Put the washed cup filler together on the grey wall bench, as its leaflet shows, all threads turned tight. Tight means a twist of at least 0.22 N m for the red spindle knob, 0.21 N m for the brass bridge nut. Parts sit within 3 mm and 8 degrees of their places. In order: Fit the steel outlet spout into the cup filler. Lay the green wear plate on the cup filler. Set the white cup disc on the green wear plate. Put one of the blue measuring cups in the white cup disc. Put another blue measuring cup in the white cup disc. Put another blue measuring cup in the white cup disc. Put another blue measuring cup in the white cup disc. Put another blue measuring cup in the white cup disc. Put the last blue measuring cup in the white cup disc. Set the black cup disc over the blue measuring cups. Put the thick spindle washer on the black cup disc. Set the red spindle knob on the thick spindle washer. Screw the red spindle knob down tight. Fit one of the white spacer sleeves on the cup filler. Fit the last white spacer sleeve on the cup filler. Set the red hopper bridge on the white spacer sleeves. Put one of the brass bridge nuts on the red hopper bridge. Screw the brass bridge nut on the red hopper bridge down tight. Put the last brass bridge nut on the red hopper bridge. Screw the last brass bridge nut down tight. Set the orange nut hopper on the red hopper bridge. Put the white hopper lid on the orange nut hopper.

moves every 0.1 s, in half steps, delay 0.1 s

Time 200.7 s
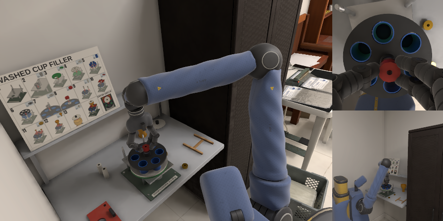C532 R463659440502600503586497551021t500478676i515520678m485522677e575571434

R500498497500522500500t500511496i500490496m500489496
R501498498500546500500t500512496
R500498500500572500500m500488496
R500498500500592500500m500489496
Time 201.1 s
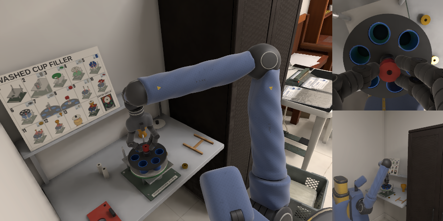C532 R463659440502600502596497528021t500477676i515520677m485521677e574573439

R501498498501598498500e487516530
R501498498501598498500
R500498497501596498500e490516530
R501498498501596498500
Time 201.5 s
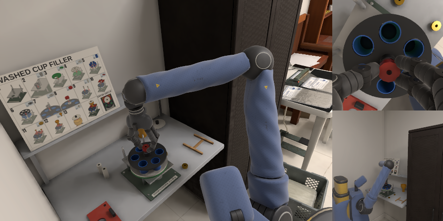C532 R463659441503600500590497456021t500477676i515520677m485521677e572577446

R502498497501596498500
R501498496500590500500e502514524
R501498496500584500500e511500498
R501498496500584500500
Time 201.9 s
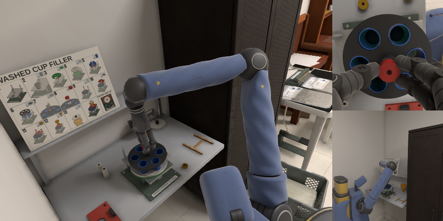C532 R464659441502600498541497409021t500477676i515520677m485521677e573579449

R501498496500584500500e503514522
R501498496500582500500
R501498496500582500500e509502504
R501498496500582500500e513498500
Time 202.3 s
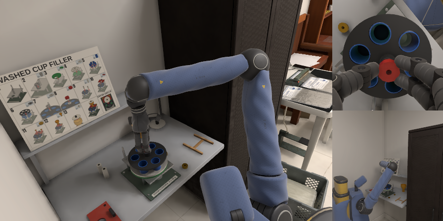C532 R464660441500600497479497402021t500477676i515520677m485521677e574581452

R499498494500582500500
R501498496500582500500e504518525
R499498494500582500500e508508509
R499498494500582500500e512498497
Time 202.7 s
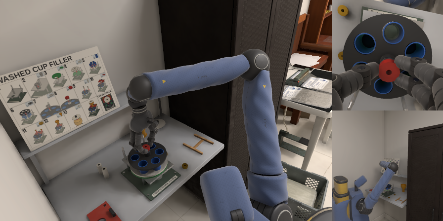C532 R464660440499600497425497434021t500477676i515519677m485521677e575582454

R499498494500586500500e508502506
R499498494500590500500
R499498494500590500500e503510512
R499498494502588501500e512496491
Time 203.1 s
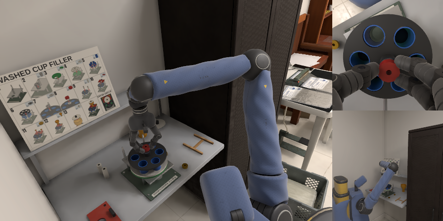C532 R464660440498600498400498494021t500477676i515519677m485521677e576583455

R499498494502584501500e508498496
R498498496499582502500e506496495
R498498496499584502500e515478466
R499498494502568501500e512478464
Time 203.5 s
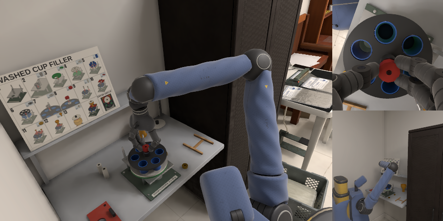C532 R464660440497600500417498555021t500477676i515520677m485521677e577579450

R498498496502534501500
hold
hold
R500498497500496500500t500510496i500493497m500491497
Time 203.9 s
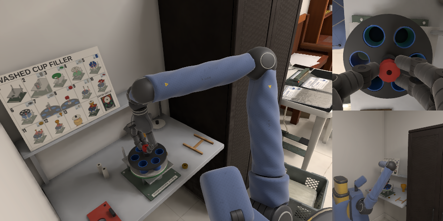C532 R464660440497600501432497573021t500477676i515520677m485521677e578579448

R500498497500488500500t500504499i500497499m500497499
R500498497500470500500t500499500i500501500m500501500
R500498497501450498500t500498500i500502500m500502500e504492488
R498498499501428498500t500497500i500503500m500503500e504486478
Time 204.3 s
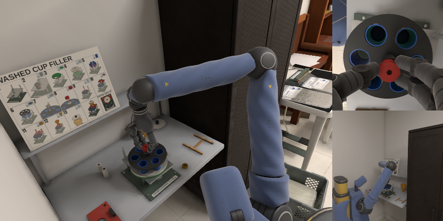C532 R464660440497600500421497561023t500476676i515521677m485523677e578578447

R500498497500412497500t500497500i500503500m500503500
R501498498500406497500e503484470
R500498500501406498500
R500498497501404498500i500501500e503482462
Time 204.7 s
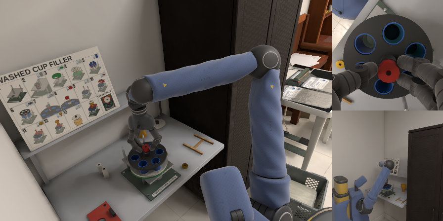C532 R464660440499600499400499500030t500473676i515524677m485526677e579574440

R500498500501402498500t500499500i500502500
R500498500501402498500m500501500e506482462
R500498500500400500500
R500498497500400500500i500501501m500501501e507484460
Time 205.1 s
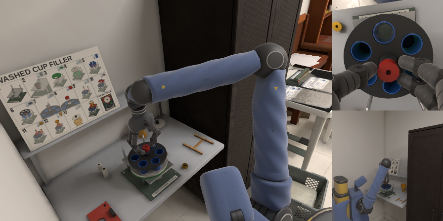C532 R464660440500600500427500431032t500472676i515526677m485526677e580570431

R498498499500400500500i500501501
R498496499500400500500t500499500e505484456
R498498499500400500500
R498498499500404500500
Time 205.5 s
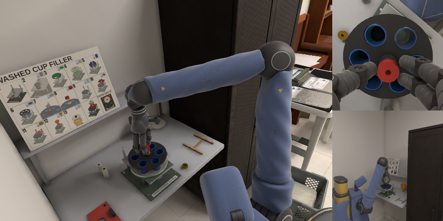C532 R464660440500600500495500400034t500471676i515527678m485527678e580566421

R498498499500408500500
R500498497500410500500e504496488
R498498496499410502500e502500504
R498498499499408502500e501502506
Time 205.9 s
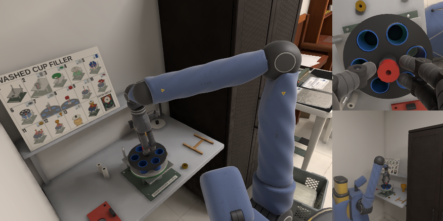C532 R464660440500600500562500421034t500471676i515527678m485527678e580565417

R498498499500406500500e500502503
R498498496500404500500e498502503
R498498496500404500500e498500503
R498498496500406500500e500500503
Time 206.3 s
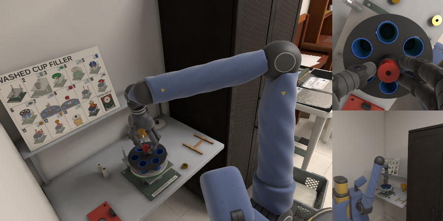C532 R463660440500600500598500482034t500471676i515527678m485527678e580565417

R498498496500406500500e500500503
R499498494500404500500e500502503
R499498494500404500500e502502504
R501498496500404500500e502502504
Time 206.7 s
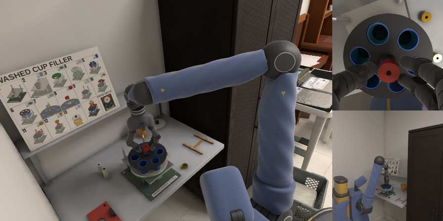C532 R463660440500600500585500552034t500471676i515527678m485527678e580565417

R501496496500404500500e502500504
R501496496500406500500e500500503
R501498496500408500500e499502504
R501500496498408499500e499502504
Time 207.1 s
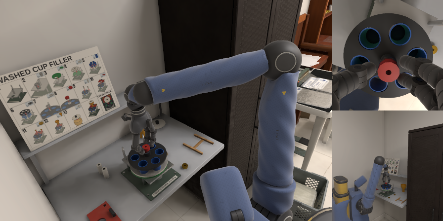C532 R463660440500600500529500596034t500471676i515527678m485527678e581565417

R500498497498408499500e499502504
R500498497500410500500e501500506
R501498496500436500500
R501498496500474500500
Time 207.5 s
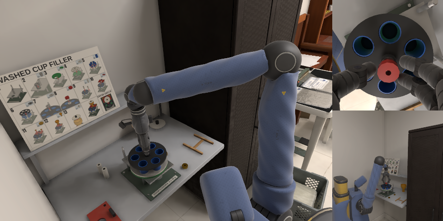C532 R463660440500600500463500593034t500471676i515527678m485527678e581565417

hold
hold
R498498499500504500500t500504500i500495500m500494500e499506519
R500496497500508500500e498510526
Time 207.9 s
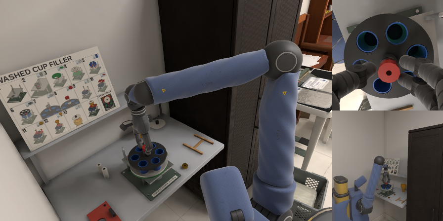C532 R463660440500600500458500591034t500471676i515527678m485527678e581565418

R500498497500516500500t500504501i500494500m500494500e497508520
R500498497501528498500t500504501i500494500m500499500
R498498496501544498500t500499500i500494500
R498498496502560501500t500502499i500499499m500498499
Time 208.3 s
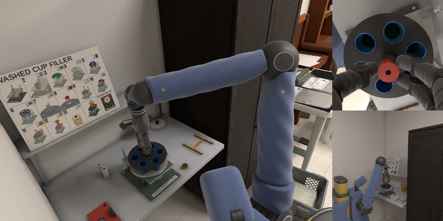C532 R463660440500600500474500597025t500475677i515521679m485523679e580566422

R498498499502578501500t500508497i500495498m500492497
R500498500500592500500t500514495i500491496m500488496
R498498499500598500500t500518493i500487495m500485495
R498496499500600500500m500486496
